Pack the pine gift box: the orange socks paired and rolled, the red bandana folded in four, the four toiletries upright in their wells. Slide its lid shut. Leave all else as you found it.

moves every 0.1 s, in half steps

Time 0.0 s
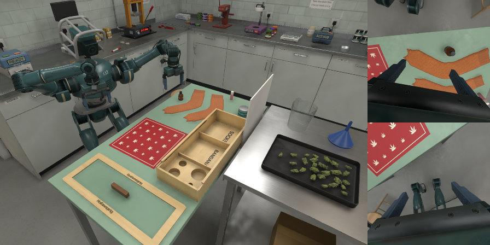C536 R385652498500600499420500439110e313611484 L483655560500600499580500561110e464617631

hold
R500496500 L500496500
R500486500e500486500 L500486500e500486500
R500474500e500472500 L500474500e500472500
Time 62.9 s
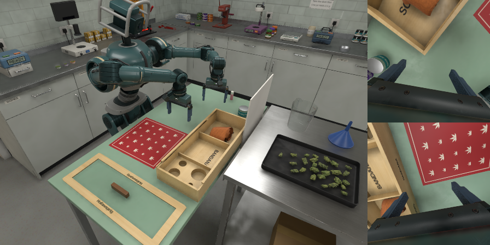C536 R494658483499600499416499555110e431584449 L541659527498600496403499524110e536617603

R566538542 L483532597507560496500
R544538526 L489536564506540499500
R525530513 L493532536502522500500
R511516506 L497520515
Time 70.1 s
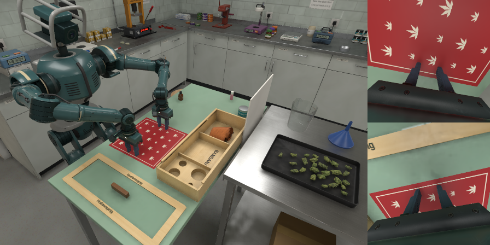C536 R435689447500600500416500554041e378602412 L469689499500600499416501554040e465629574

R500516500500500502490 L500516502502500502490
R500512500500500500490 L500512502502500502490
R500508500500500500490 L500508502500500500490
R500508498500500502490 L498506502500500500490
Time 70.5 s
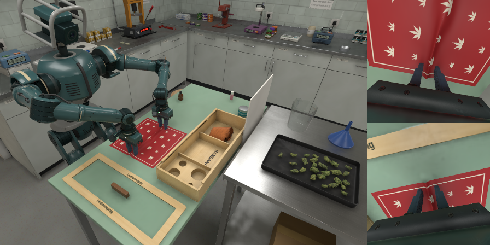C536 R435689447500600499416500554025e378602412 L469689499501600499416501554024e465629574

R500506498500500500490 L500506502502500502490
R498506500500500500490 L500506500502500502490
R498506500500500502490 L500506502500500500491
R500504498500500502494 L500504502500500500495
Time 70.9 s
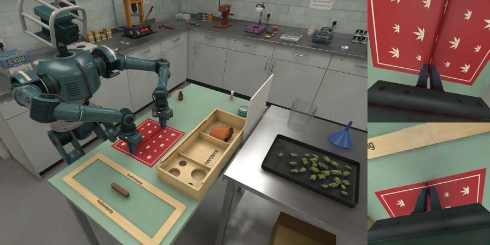C536 R435689447500600499416500554005e378602412 L469689499500600499416501554004e465629574

R500498498500500500495 L500498502
R500486498 L500486500502500502495
R500476500 L500476500500500500500
L500482500
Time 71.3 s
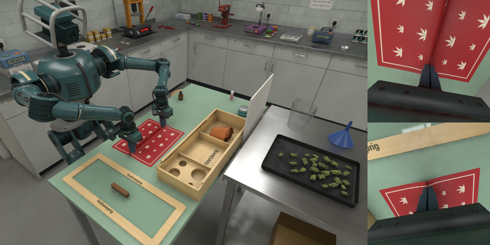C536 R435685447500600499416500554002e377600411 L469686499500600500416500554002e465628574

hold
R500500498
hold
R500500500
hold
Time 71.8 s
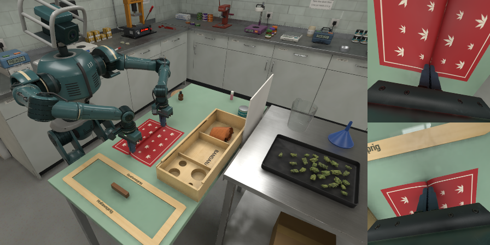C536 R435685447500600499416500554002e377600411 L469685499500600500416500554002e465628574

R502502502 L502500502
hold
hold
hold
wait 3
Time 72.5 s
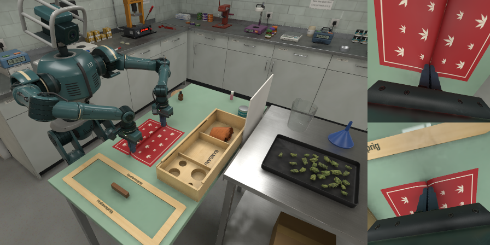C536 R435685447500600499416500554002e377600412 L470685500500600500416500554002e465628574

R500482500e498486502 L500482500
R502460500e492472502 L500460498
R504438497 L504440497
R509428494 L509430494
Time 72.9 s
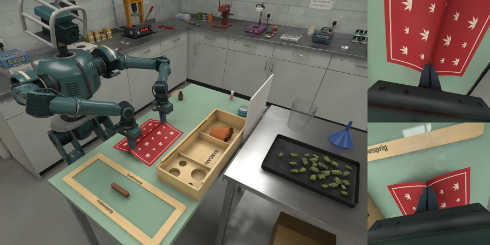C536 R436678447500600499416500554002e376595412 L470678499500600500416500554002e466625574

R522426487 L521428485
R532432477 L532434477
R543442471 L545442468502498500500
R552450467 L550448465
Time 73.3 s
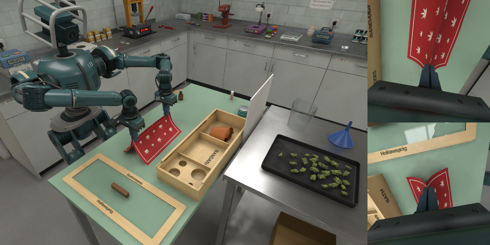C536 R442662442500600500416500554002e376591413 L477663495500600500416500554002e467619568

R554454464 L554452462500500500500
R552454465 L552456465
R543464471 L543464471
R530474479 L530474479
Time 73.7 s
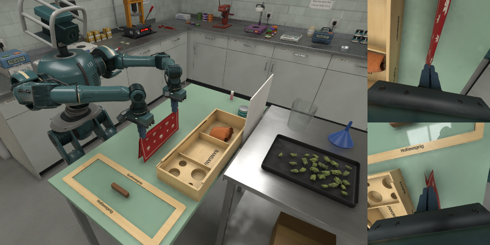C536 R453653435500600500416500554002e381591419 L487653488499600500416499554002e468614558

R516486490 L516486490
R505496497
L500500500
hold
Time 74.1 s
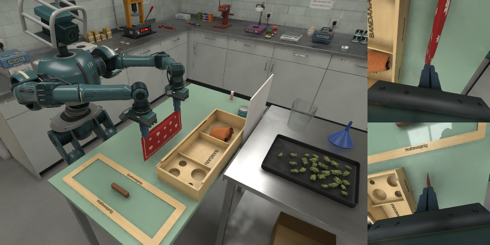C536 R455651434500600500416500554002e382591420 L489651486500600500416500554002e468613556

hold
hold
hold
R489512506497502496500 L489512506497500496500
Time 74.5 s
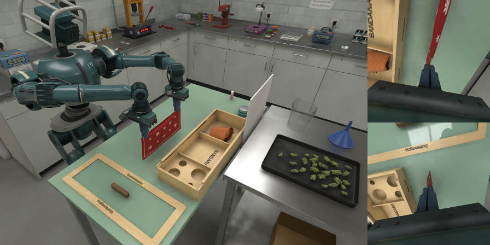C536 R455651434500600500416500554002e382591420 L489651486500600500416500554002e468613556

R477524515494502493500 L477526515494500493500
R468534523494500489500e470484475 L466536523492500489500e501514553
R462540526493500487500 L462542526491500487500
R459546527491500487500 L461546527491500487500
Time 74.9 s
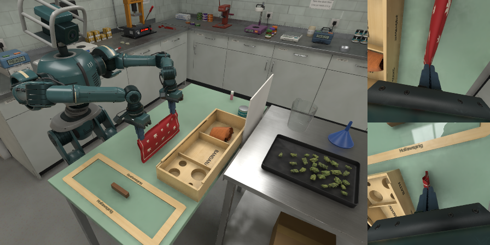C536 R449658438507600495417509555002e376589415 L483659491508600495416509553002e467616567

R459546527491500487500 L461546527491500487500
R461544527491500487500 L461544527491500486500
R461542527491500486500 L461544527491500487500
R462542526491500486500 L462544526489500488500
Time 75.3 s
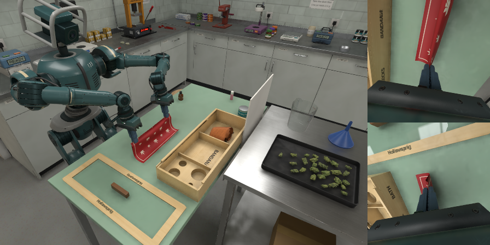C536 R440668444518598488418522553002e373587412 L474668496519598489418522552002e466621577

R462544526491500487500 L462544526489500488500
R461544527491500487500 L462544526491500487500
R461544527491500487500 L462544524491500487500
R460544525491500487500 L462544524491500486500
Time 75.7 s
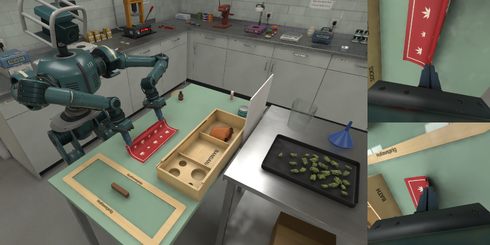C536 R432678449528594481421534551002e373586413 L466678502528594482420533550002e463625586

R462544524491500487500e522508516 L462542526491500486500
R468536523494500489500 L468534523494500489500
R475526517494500493500 L475526517494500493500
R487514507 L487514507
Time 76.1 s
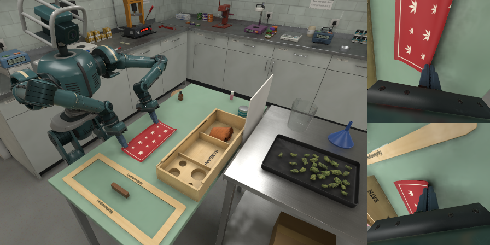C536 R425686454536590476424543549002e378589416 L459686506536590477424543548002e460629590

R496506503 L496506503500500498500
L500500500
hold
hold
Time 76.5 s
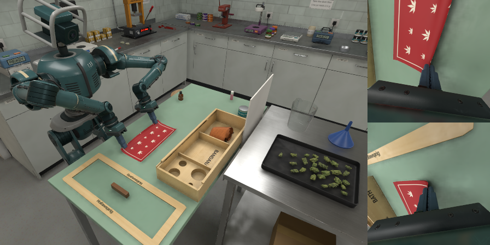C536 R424686454536590476424543549002e378589416 L458686506537590477424544548002e460630591

R500500500500500498500
hold
hold
R493496504500500500540 L493498506500500500540
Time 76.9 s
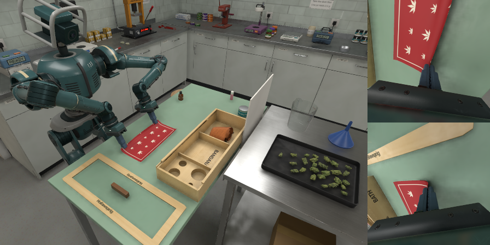C536 R424686454536590476425544549002e378590416 L458686506537590477424544548002e460630591

R485494507500500500540 L486494511500500502540
R480492512503500504540 L480492514503500505540
R477490515506500509540 L477488517506500509540
R475480515510500516540 L477480517509500514540
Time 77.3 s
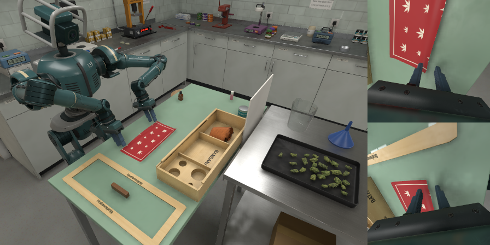C536 R419684457532592479423539550037e377588416 L454684510532592479422538549034e460629592

R477466515512500520540 L479468515514500520540
R484452511515500521540 L482452512515500521540
R489444508515500521540 L487444507515500521540
R499452504513502516540 L500450500512502518540e509472484
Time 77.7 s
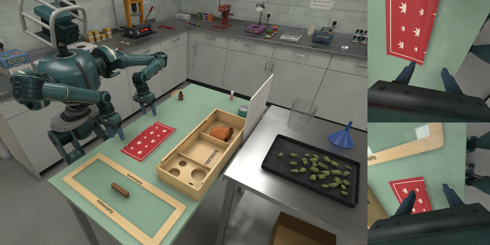C536 R416673459517598488418521553073e371582413 L450674512517598489417520553070e461624591

R510462498510506510540 L512460489509504514540e510474480
R520464500514518507533e489492496 L527464472507514515535
R528460507519534504500 L539464453506526519500
R531466514520548496500 L551472439502538520500
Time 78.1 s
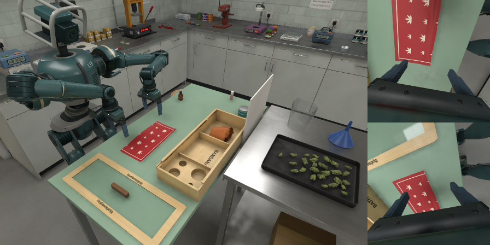C536 R420665460512599498429510570109e368581412 L457666504503600492424507565106e464619584

R528480519518556490500 L556484427498548519500
R528488525516558489500 L556490423495554517500
R528492525514558487500 L552492424495556517500
R530498525511558485500e515482525 L542496428498560519500
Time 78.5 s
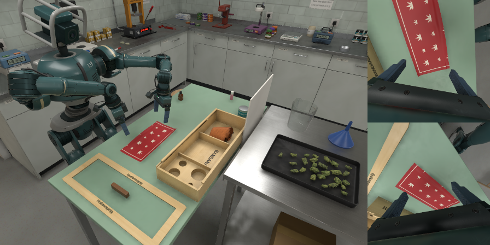C536 R426663466521598502466506594110e369579413 L469663488485599492456500590110e467620569

R532504526509558486500e523480534 L529502433498562519500
R532510528507558484500 L512510438498564519500
R532514528503558483500 L499514445500564518500
R535520530499558484500 L490518451502564518500
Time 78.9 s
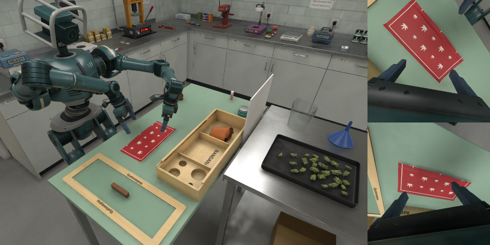C536 R434665472533594494510503599110e375576423 L471665475468595503503497600110e466621548

R535524532499558484500 L481520457502564518500
R532524528497556484500 L476524464501562516500e472494414
R528520525497550484500 L473524469501556514500e470492424
R522516520498538488500 L479516476502544512500
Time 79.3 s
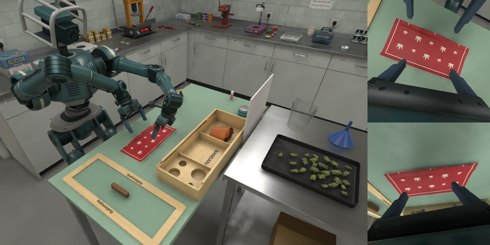C536 R440670478538590478547501588110e386576438 L466670468462590520545499589110e461620528

R515512513498526492500 L485512485502530508500
R507506507 L492508491
L498502498500504500500
L500500500
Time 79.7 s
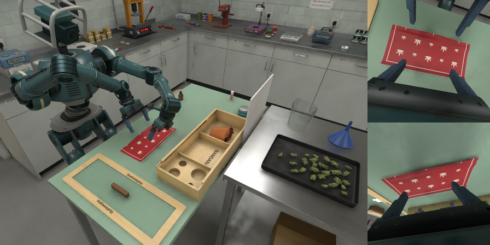C536 R442671479538589475554501584110e389578443 L464671466462589524554500584110e458621523

hold
hold
hold
R500512500500500500460 L496512503500500500460
R500526500500502500460 L493526504500500500460
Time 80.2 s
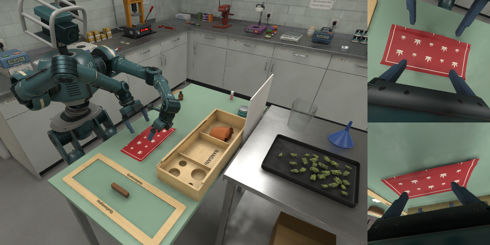C536 R442673479538589475554501584104e389578443 L464673466462589525554500584102e458621523

R500544502500500500460e519540492 L489544506500500500460
R502554502502500500460e522564479 L487554507500498500462
R500554502e518564478 L491554506
R500544500e514550489 L495546503
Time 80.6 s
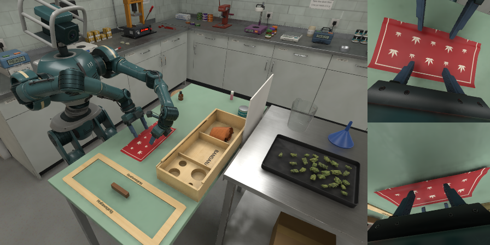C536 R442684479538589475555500584068e393589440 L462684468462589524553500585066e458627525

R500534500e509534494 L498536500
R500526500e507530496 L498528500
R500516500e503518495 L500516500
hold
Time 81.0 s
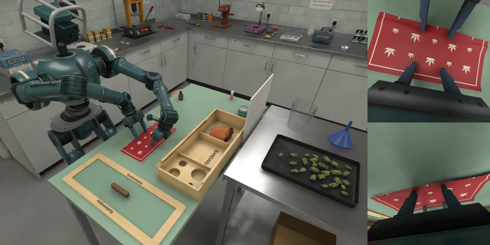C536 R442687479538589475555500584060e394595439 L462688468462589524553500585059e457629524

hold
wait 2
R500508500502500502490 L500508500500500500490
R500508500502500502490 L500508500500500500490
R500506500502500502490 L500506500500500500490
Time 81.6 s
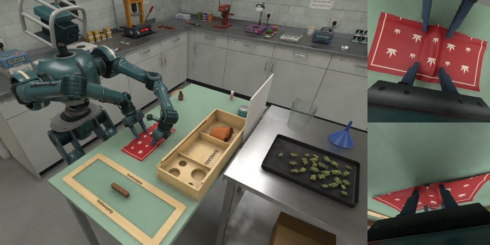C536 R442687479538589475555500584050e394595439 L462687468462589524553500585050e457629524

R500506500502500502490 L500506500500500500490
R500506500500500502490 L500506500500500500490
R500506500500500500490 L500506500500500500490
R500506500502500500490 L500506500500500500490
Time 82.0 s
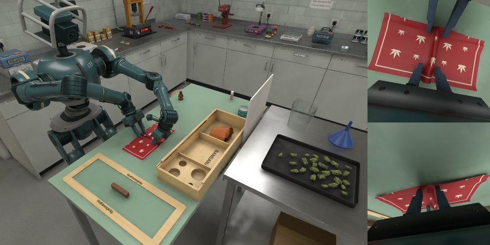C536 R442687479538589475555500584031e394595439 L461687468462589524554500584030e457629524

R500506500502500502490 L500506500500500500490
R500508500500500502490 L500506500500500500490
R500506502500500500490 L500506502500500500490
R500504500500500500490 L502504502500500500490
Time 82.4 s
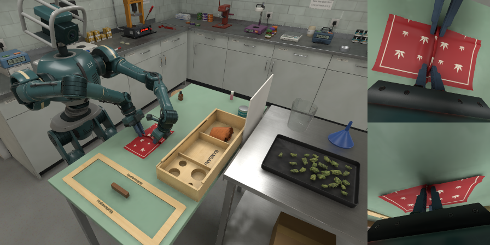C536 R442687480538589475555500584011e394595439 L461687468462589524554500584011e457629524

R500498500500500502494 L502498500500500500494
R500488498500500502494 L500488500500500500495
R500478498 L500478500
R500482500 L500480500
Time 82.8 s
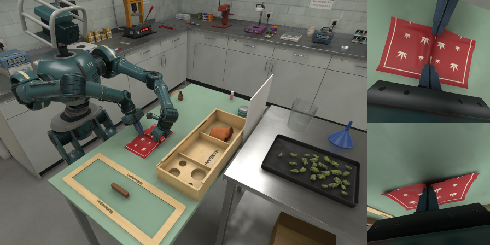C536 R442684479538589475555500584003e394593438 L462685468462589524554500584002e458628525

hold
hold
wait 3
R500500500
R500496500 L500498500
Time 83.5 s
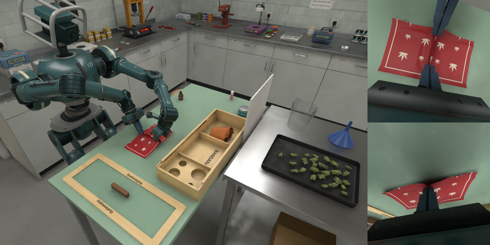C536 R442684479538589475555501584003e394593438 L462684468462589524554500584002e458628525

R500480500500498500500 L500482500
R500462500 L500462500
R500444498500496500500 L502444502502496500500
R497432496500492500500 L503432504502492500500e510456508
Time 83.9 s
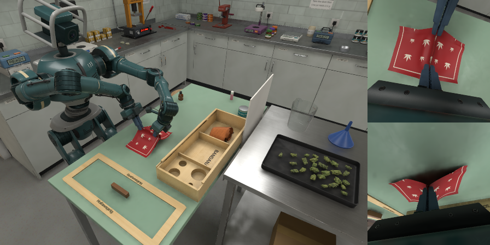C536 R442674479538589476553500585003e391589437 L462675468462589524552500585002e459624526

R497426495500484500500 L503428505500484500500e515446515
R496426493502476500500e478476484 L504426509500476500500e515444525
R496426489502468500500e453460459 L506426511500468500500e515454534
R496426480500460500500 L508424511500460500500e516464540
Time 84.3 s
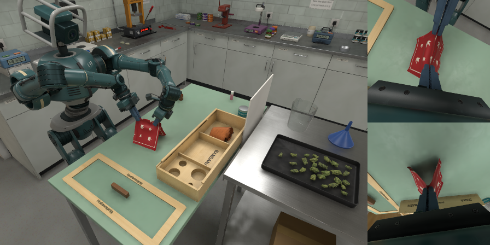C536 R441658477542589484534500594003e383579429 L463659470458589515534500594002e462613531

R499428467498450498500 L510426508498450500500e516468550
R505432456495444497500 L513430501494444499500
R515444442491442496500 L516442489491442498500
R520456430487440495500 L518452478487440495500
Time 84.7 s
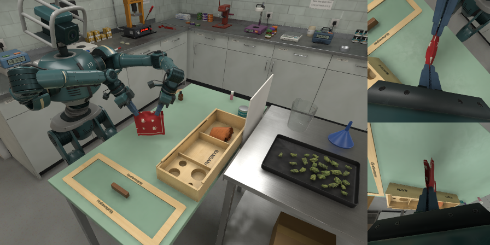C536 R443644467548588499493505600003e369577416 L466644469458590492492505600002e465606542

R527466423485438495500 L519464472484440493500
R531470420484438493500 L520470467484440493500
R535472421484440491500 L517472466484440493500
R539472421484440491500 L515472464484440493500
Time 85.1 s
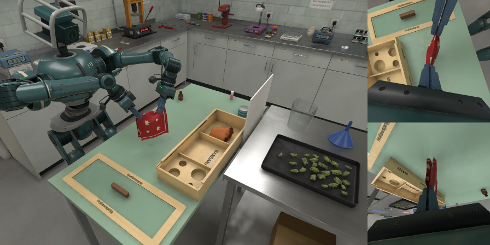C536 R450638449550586511451517585003e360584404 L470637462473590466450518585002e466604551

R540472424482440491500 L511472465484440493500
R538472429482442491500 L509474465484444493500
R533476444486454493500 L507480472487454495500
R525484462491468496500 L504488479491468496500
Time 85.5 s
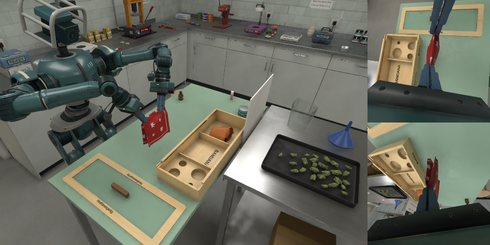C536 R458632436548585521424528559003e360592401 L472632455493586450424528558002e466600556

R513492483493482497500 L504494489494484499500
L502496498498494500500
R500500500
hold
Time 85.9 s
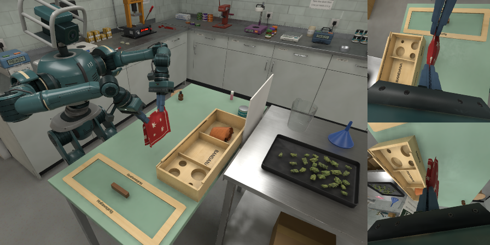C536 R459631435548585522422530555003e361593402 L472631455496585448421529554002e466600556

hold
hold
hold
hold
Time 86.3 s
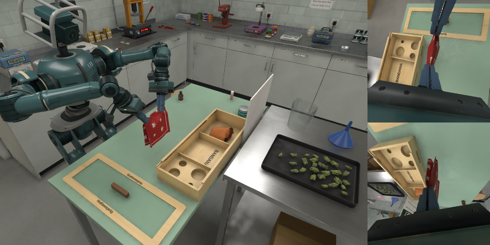C536 R459631435548585522422530555003e361593402 L472632455496585448421529554002e466600556

hold
hold
hold
B504504500
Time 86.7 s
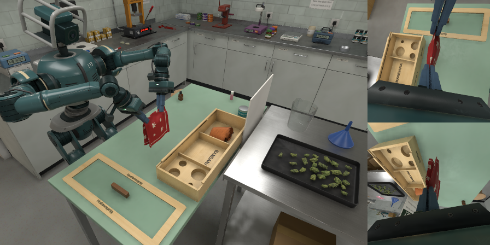C536 R459631435548585522422530555003e361593402 L472632455496586448421529554002e466600556

B511510500
B520517500
B528523500
B533528500
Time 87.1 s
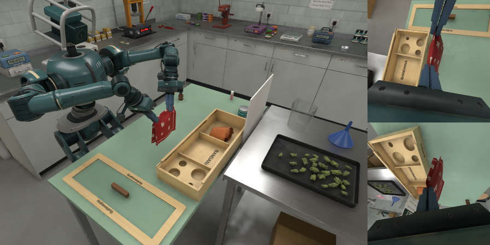C536 R471631436548585522422530555003e371593403 L484632456496586448421529554002e476600557

R502502500 L502502500 B536532500
B538533500
B538532500
B535530500
